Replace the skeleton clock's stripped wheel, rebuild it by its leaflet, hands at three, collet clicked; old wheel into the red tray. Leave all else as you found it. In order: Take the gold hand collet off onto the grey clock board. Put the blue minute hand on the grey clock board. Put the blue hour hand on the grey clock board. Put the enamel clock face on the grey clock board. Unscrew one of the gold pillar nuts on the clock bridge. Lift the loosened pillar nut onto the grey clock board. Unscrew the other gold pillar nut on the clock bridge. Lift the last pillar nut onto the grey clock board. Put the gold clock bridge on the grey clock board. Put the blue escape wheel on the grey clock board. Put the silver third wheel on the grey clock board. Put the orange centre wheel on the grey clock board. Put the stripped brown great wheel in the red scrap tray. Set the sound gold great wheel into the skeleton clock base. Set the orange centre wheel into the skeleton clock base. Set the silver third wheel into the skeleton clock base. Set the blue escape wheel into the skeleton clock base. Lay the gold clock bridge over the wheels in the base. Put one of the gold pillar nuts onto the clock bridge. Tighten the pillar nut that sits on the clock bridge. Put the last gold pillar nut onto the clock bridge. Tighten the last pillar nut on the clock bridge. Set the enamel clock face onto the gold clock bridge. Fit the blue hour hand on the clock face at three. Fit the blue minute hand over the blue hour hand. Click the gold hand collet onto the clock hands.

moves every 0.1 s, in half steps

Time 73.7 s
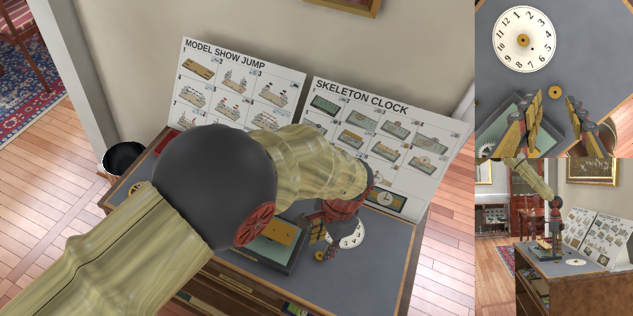C550 R554696352500600501529501404039e495558296

R432434529500582500500
R416456537500580503500
R408472540500576503500
R406478541500572503500
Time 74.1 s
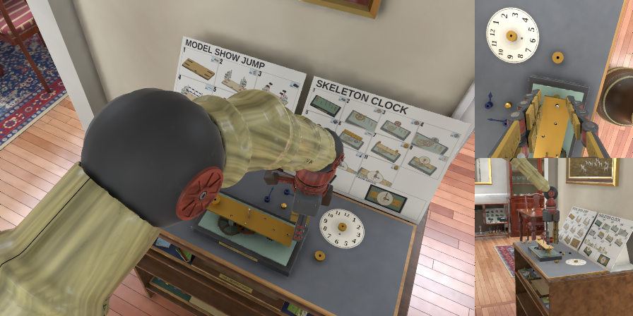C550 R538686359500600500470500405039e484549297

R405480540501570501500
R405480540501570501500
R405480540501570501500
R406482538500570503500
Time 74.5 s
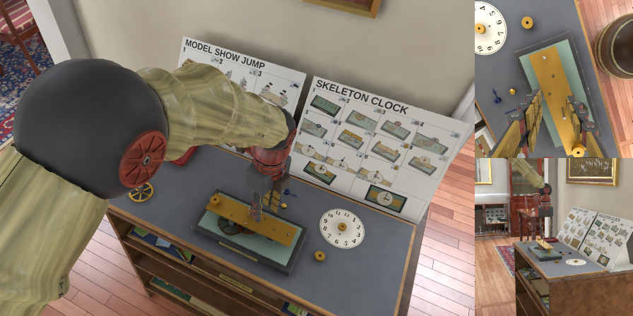C550 R517682368501600500426501433039e473545300

R408480540500570503500
R408480540503570503500
R412484535503566503500
R422490531500560503500
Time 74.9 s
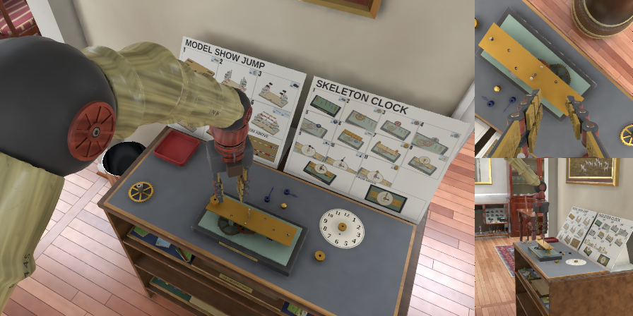C550 R498679377501600500403501478039e463543302

R446506523500556503500
R468524514501550501500
R487528505501532501500
R497522500501514501500
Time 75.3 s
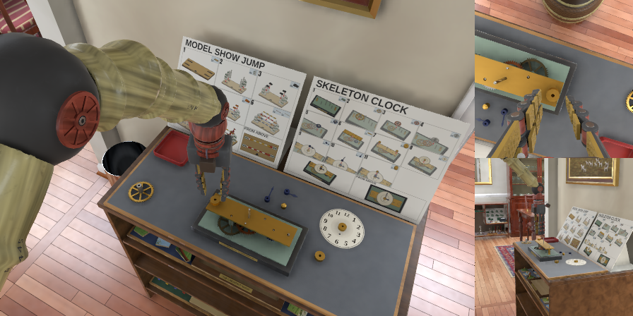C550 R489683381501600500401501512039e460545306

R500510497
hold
hold
hold
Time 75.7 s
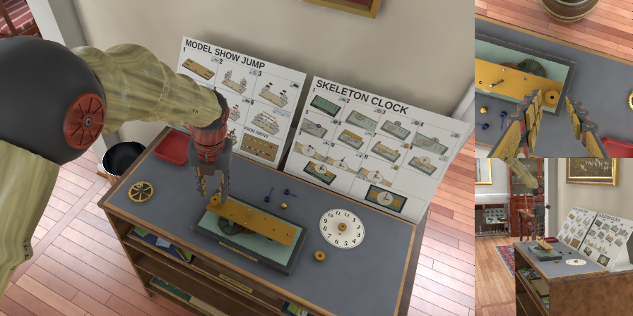C550 R489685381500600500401500514039e460546306

hold
hold
R503498497
R506498497
hold
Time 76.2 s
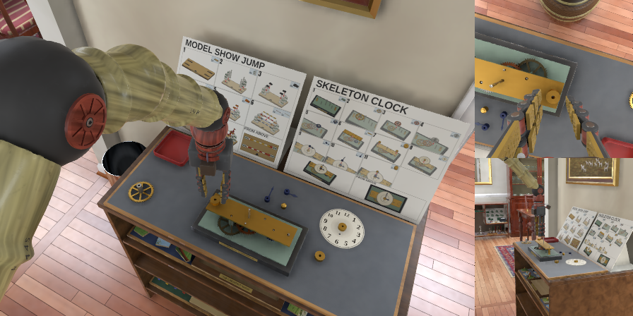C550 R489685381500600500401500514039e460546307

hold
R500496497
hold
R500500497
R501508496
R501518496
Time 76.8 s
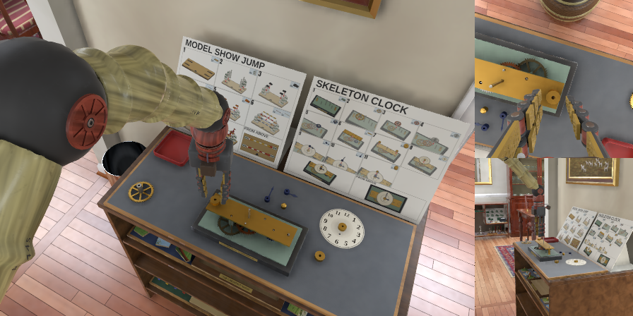C550 R489686381500600500401500514039e460546307

R501524496
R500524497
R500516497
R500506497
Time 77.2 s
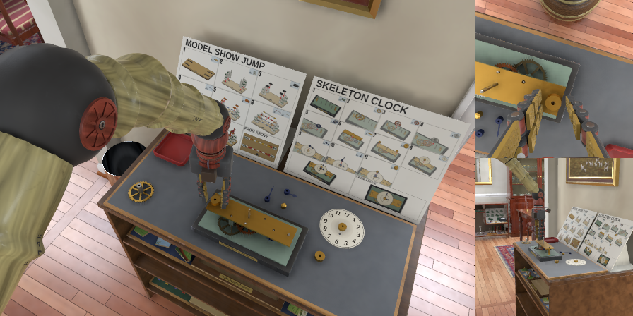C550 R489691381500600500401500514039e461549309

hold
hold
R503496497500500500477
hold
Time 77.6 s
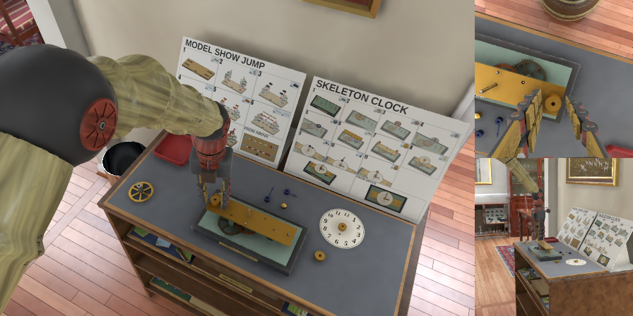C550 R489692381500600500401500514039e461549309

hold
R500498497
hold
hold
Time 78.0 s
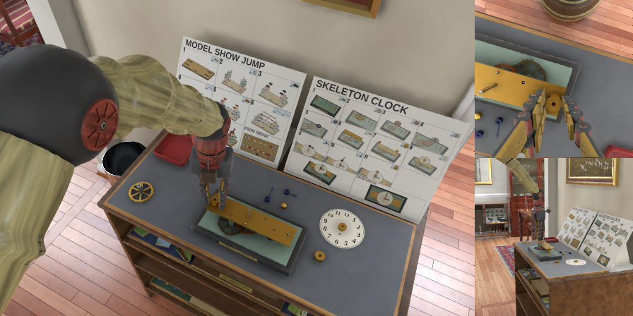C550 R490692381500600500401500514024e461549309

hold
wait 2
R500496497500500500490
hold
hold
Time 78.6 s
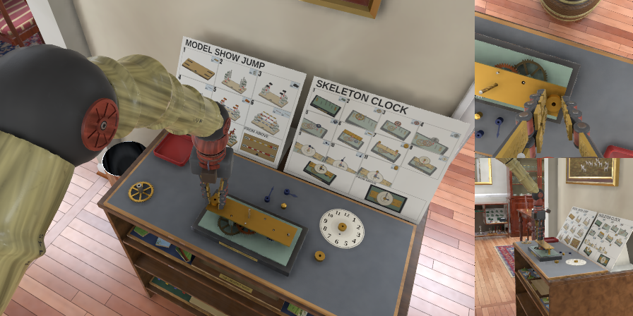C550 R489692381500600500401500514023e461549309

hold
hold
hold
hold
R500496497500452500504
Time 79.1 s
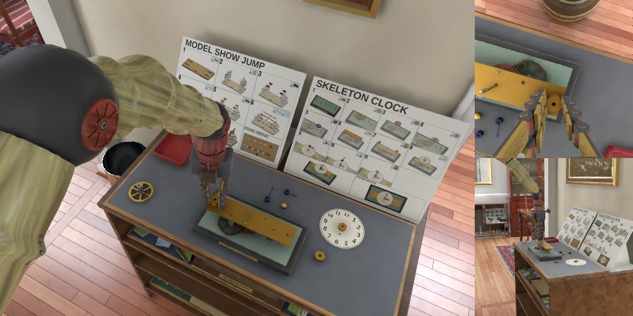C550 R489692381500600500401500514023e461549309

R500496497500402500500
R500496497500382500500
R500496497500380500500
R500496497501380499500
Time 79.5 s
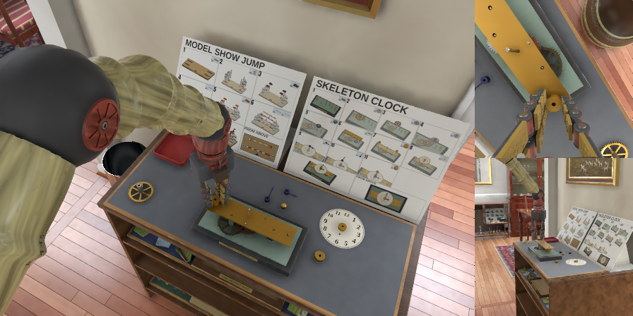C550 R490692380500600500421500438023e461549309

R499496499501380499500
R499496499500380497500
R499496499499380499500
R499496499500380500500
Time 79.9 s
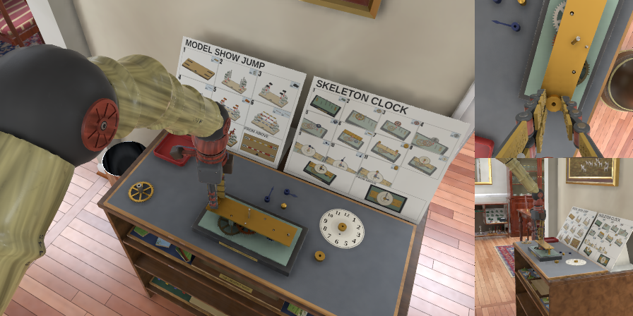C550 R490692381500600500499500400023e461549309

R500496497500380500500
R498496496500380500500
R498496496499382499500
R498496496499382499500
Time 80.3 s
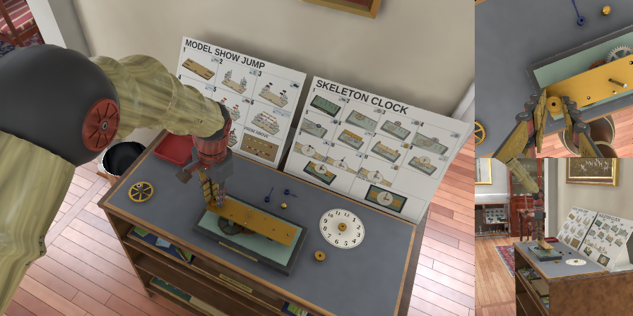C550 R490692381500600500577500437023e461549309

R498496496499380499500
R498496496499380499500
R498496496499380499500
R498496496499380499500
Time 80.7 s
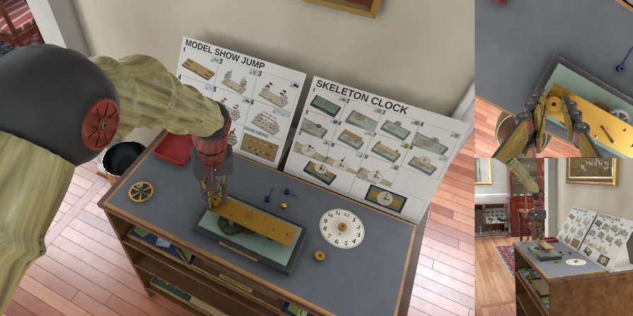C550 R490692381500600500598500521023e461549309

R498496496499380499500
R498496496500380497500
R500496494501380499500
R501496496500380500500
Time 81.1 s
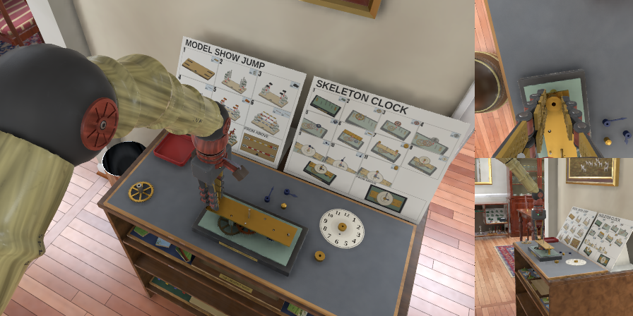C550 R489692381500600501545500589023e461549309

R501496496499380499500
R501496496500380497500
R500496497500382497510
R500496497499382499500
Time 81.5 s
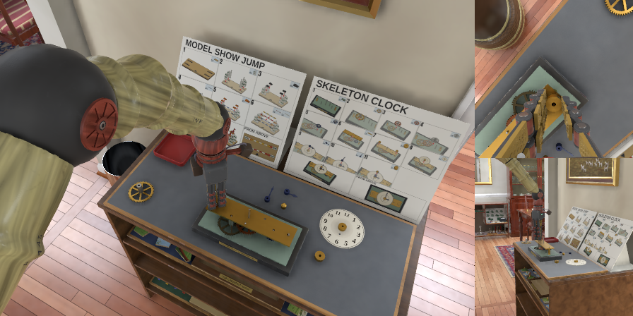C550 R489692381500600500458500591023e461549309

R500496497499396499500
R501496499500478500500
R501496499501568501500
R501496499501612501500
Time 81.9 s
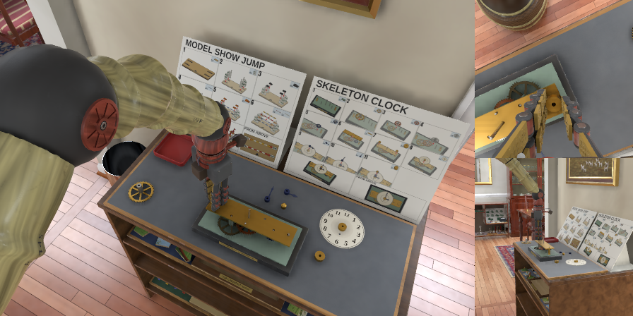C550 R489692381500600500442500582024e461549309

R501496496501620501500
R501496496500620500500
R500496497500620500500
R501498499501620501500
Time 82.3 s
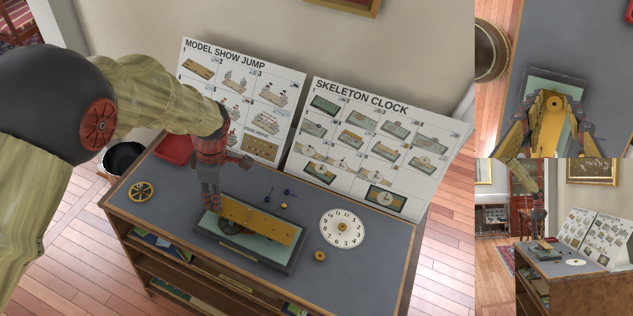C550 R489691381500600500528500596034e461549309

R501498499501620501500
R501496496500620503500
R500496497500620503500
R500496497501620501500
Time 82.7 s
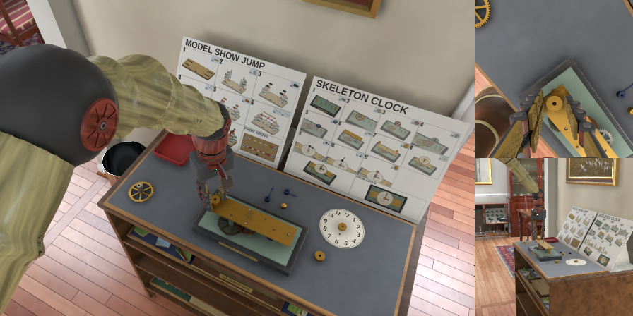C550 R489692381500600500593500538034e461549309

R500496497500620500500
R500496497500618500500
R501498499501618501500
R503498497501620501500
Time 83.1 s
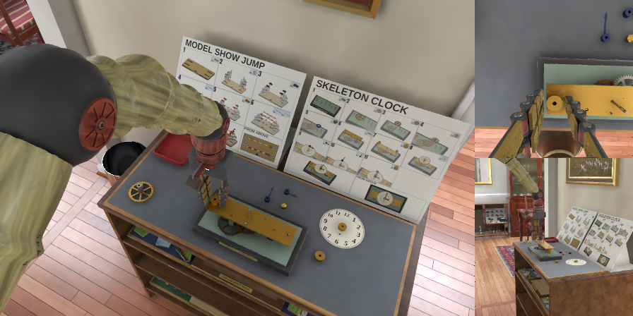C550 R489691381500600500592500462034e461549309

R501496496500620503500
R500496497501620501500
R500496497501620501500
R500496497501618501500
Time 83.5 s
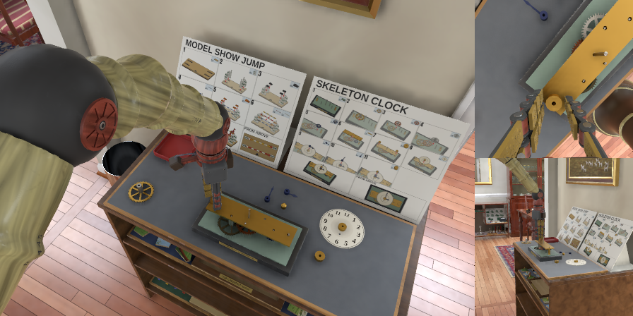C550 R489692381500600500516500401034e461549309

R501496499501618501500
R501496499501620501500
R500496497500620503486
R501496496500620503500
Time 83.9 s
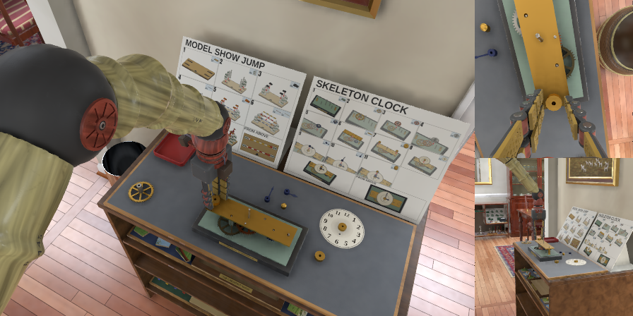C550 R489691381500600500433500425034e461549309

R501498496501620501500
R500498497500620500500
R500496497500610500500
R501496499500568500500
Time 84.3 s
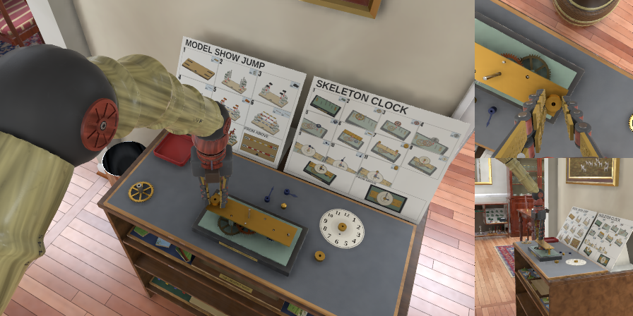C550 R489692381500600500400500494026e461549309

R500496497500526500500
hold
R500496497500500500493
R500496497500498500504
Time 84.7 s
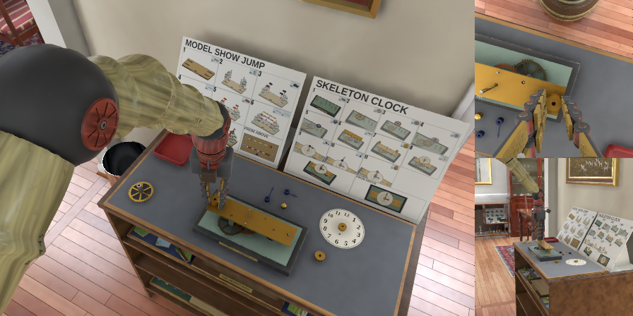C550 R489692381500600500401500515024e461549309

hold
hold
R500496497500450500500
R500496497500400500500
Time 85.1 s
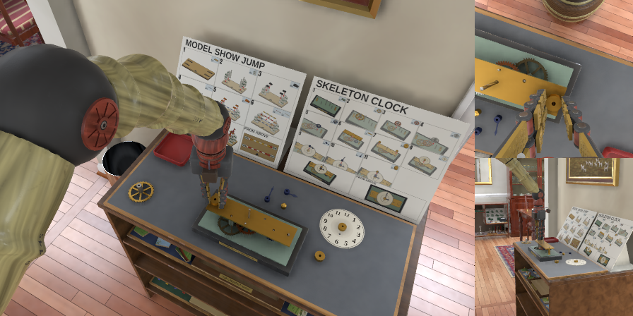C550 R489692381500600500400500500024e461549309

R500496497500382500500
R500496497501382499500
R500496497501382499500
R500496497500380500500
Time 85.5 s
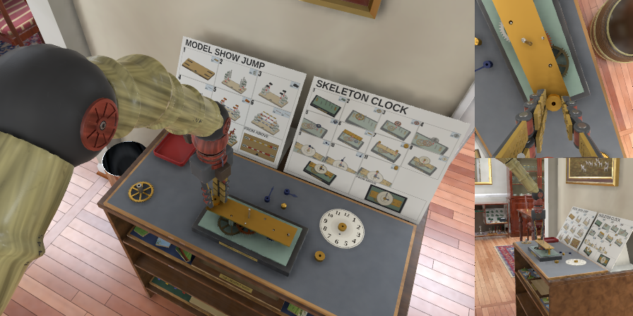C550 R489692381500600500429500430024e461549309

R500496497499380499500
R500496497499380499500
R500496497500380500500
R500496497500380500500
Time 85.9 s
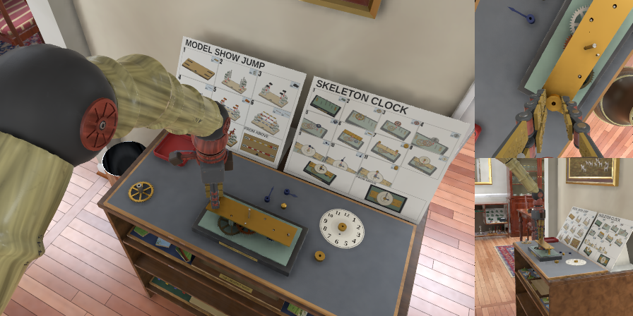C550 R489692381500600500521500402024e461549309

R500496497500380500500
R500496497499380499500
R500496497499382499500
R500496497499382499500
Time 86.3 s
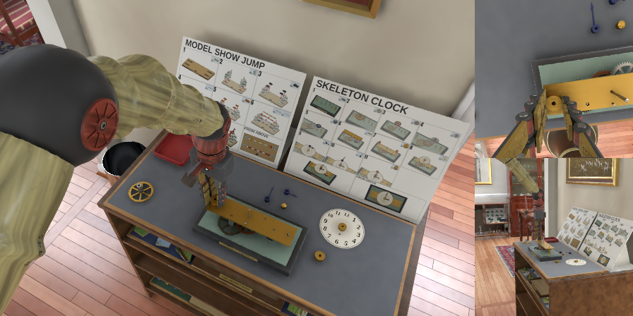C550 R490691381500600500589500455024e461549309

R500496497500380500500
R500496497500380500500
R500496497501380499500
R499496499500380497500
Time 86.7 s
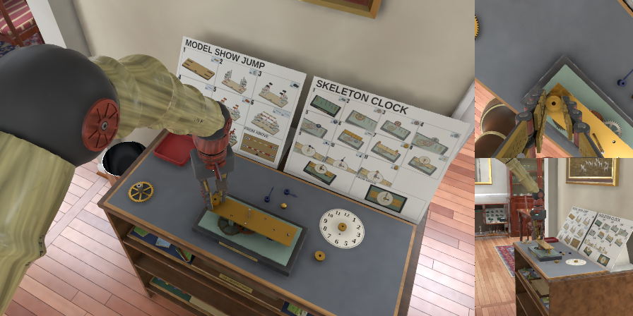C550 R490691381500600500591500542024e461549309

R499496499500380497500
R499496499499380499500
R500496497500380500500
R498496496500380500500
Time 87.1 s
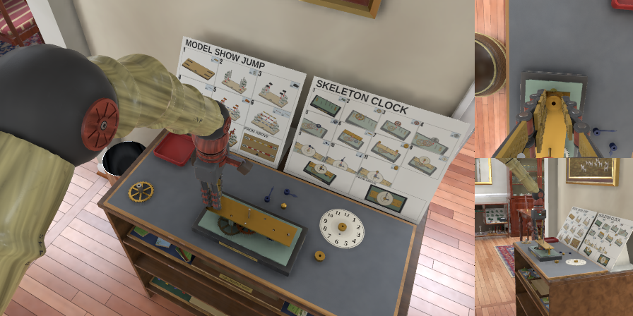C550 R490691381500600500524500597024e461549309

R498496496500382500500
R498496496500382500510
R498496496500380497500
R498496496500396497500
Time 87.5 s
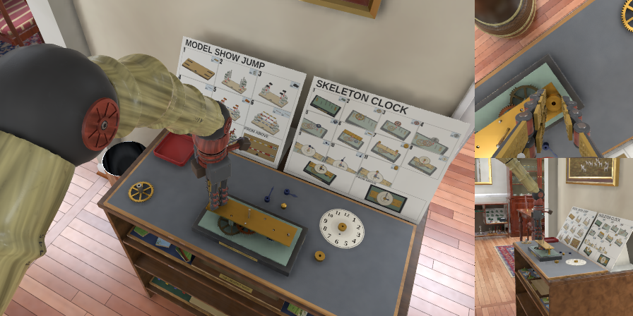C550 R490691381500600500439500579024e461549309

R498496496500480500500
R498496496500568503500
R501496496500612503500
R503498497500620500500
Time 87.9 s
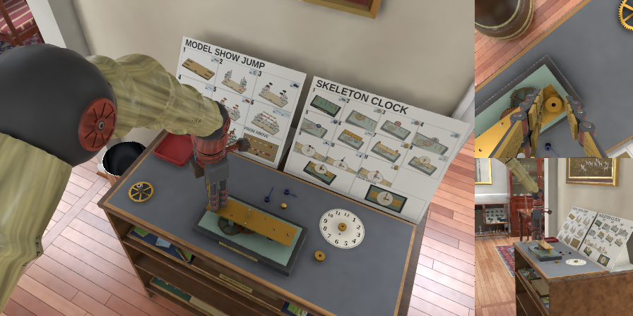C550 R489691380500600500462500593034e461549309

R501498499500620500500
R501496499501620501500
R501496499501620501500
R501496496501620501500
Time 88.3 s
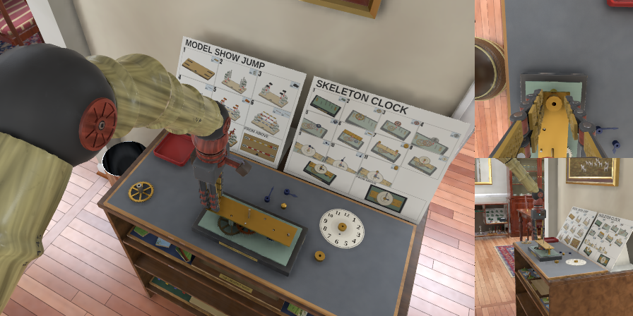C550 R489691381500600500549500587034e461549309

R500498497501620501500
R501496499500620503500
R500496497500618503500
R503496497500618500500
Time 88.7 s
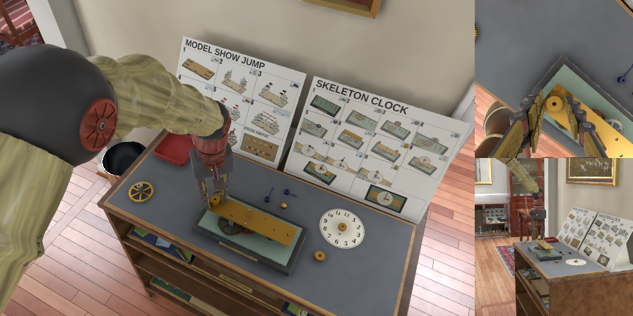C550 R489691381500600500599500516034e461549309

R501496496500620500500
R500496497501620501500
R500496497501620501500
R500498497501620501500
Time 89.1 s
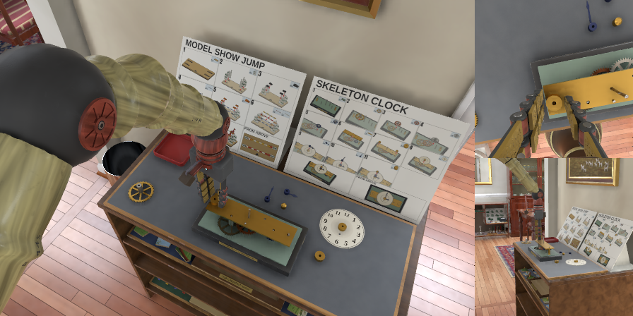C550 R489691381500600500581500442034e461549309

R501498499501618501500
R500496497500618503500
R501496496500620503500
R503496497501620501500
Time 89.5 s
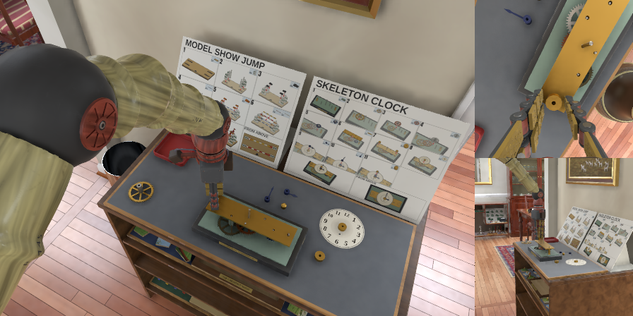C550 R489691381500600500494500400034e461549309

R501496499501620501500
R500496497501620501486
R500498497500618500500
R500498497500618500500
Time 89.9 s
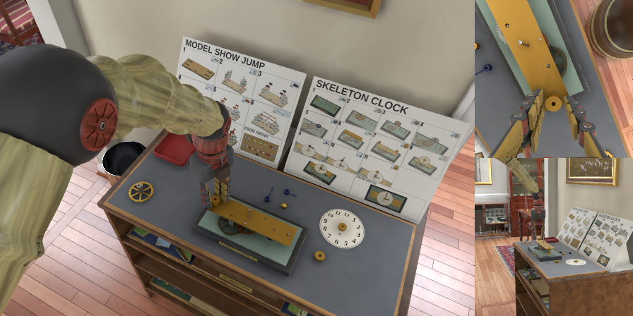C550 R489691380500600500425500434034e461549309

R500496497501620501500
R500496497501612501500
R500496497501570501500
hold
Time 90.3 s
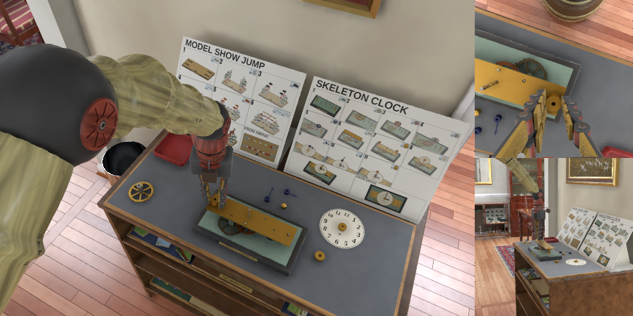C550 R489691381500600500401500513024e461549309

R501496496500504500493
R501496496500500500504
hold
R501496496500492500500
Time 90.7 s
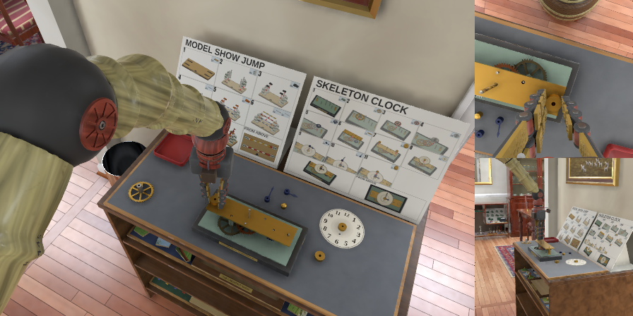C550 R489691381500600500401500514023e461549309

R500496497499450499500
R500496497499406499500
R500496497500384500500
R501496496500380500500
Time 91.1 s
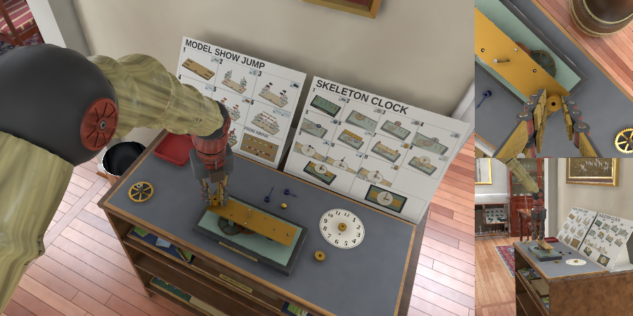C550 R489691381500600500405500468024e461549309

R500496497501380499500
R501496499501380499500
R501496499500380497500
R501496499499382499500
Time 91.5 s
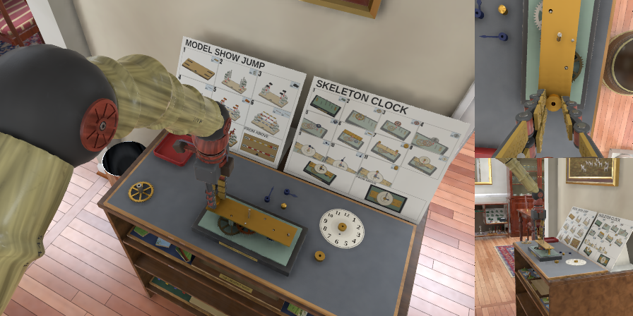C550 R489691380500600500477500403024e461549309

R500496497499382499500
R500496497500380500500
R500496497500380500500
R500496497500380500500
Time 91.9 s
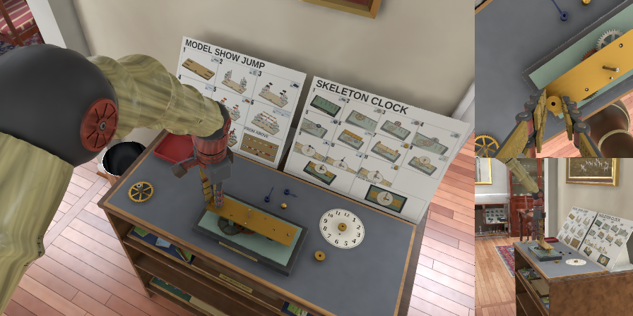C550 R490691380500600500561500421024e461549309

R499496499499380499500
R499496499500380497500
R499496499500380497500
R500496497500380500500
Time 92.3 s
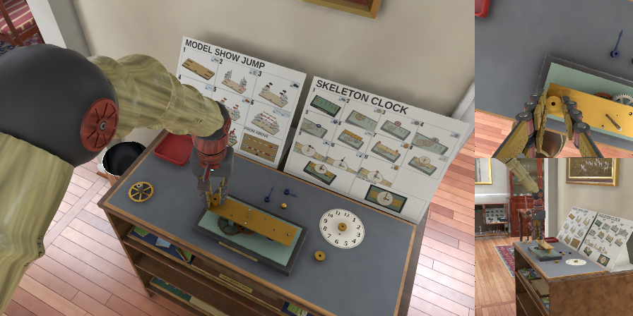C550 R490691381500600500600500499024e461549309

R500496497499380499500
R498496496499382499500
R498496496499382499500
R498496496500380500500
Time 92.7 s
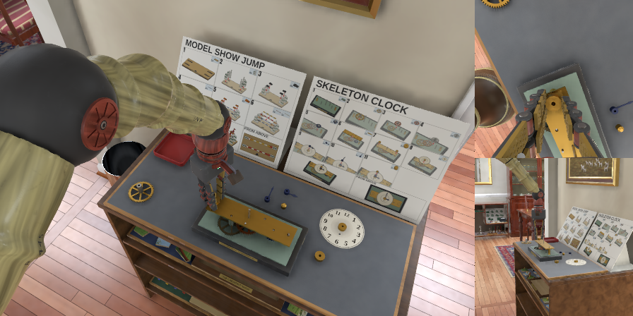C550 R490691381500600500564500577024e461549309

R498496496500380500500
R498496496500380500500
R498496496500380497500
R498496496500380497510
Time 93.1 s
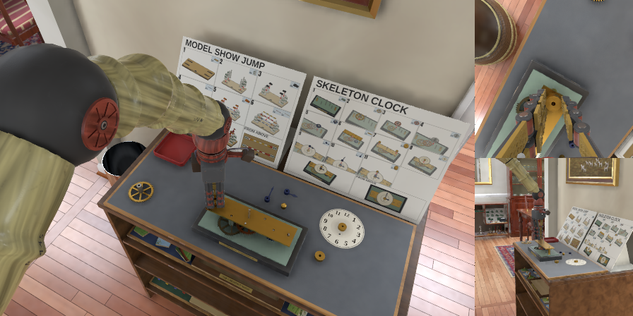C550 R490691381500600500491500600024e461549309

R498496496499380499500
R501496496500396500500
R501496496500480500500
R501496496500570500500
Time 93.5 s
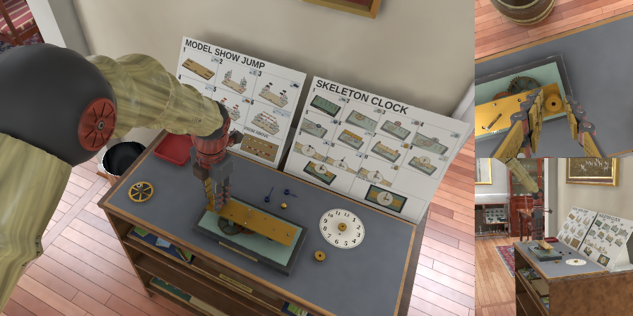C550 R489691381500600500428500570034e461549309

R501498499500612503500
R501498499501620501500
R501496499501620501500
R500496497501620501500
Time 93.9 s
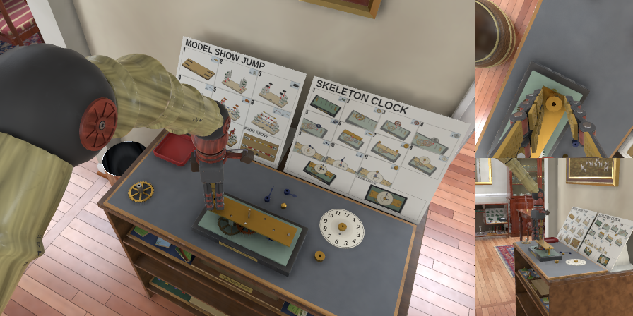C550 R489691381500600500506500600034e461549309

R501496496501620501500
R501496496499620501500
R500496497500618503500
R501498499501618501500
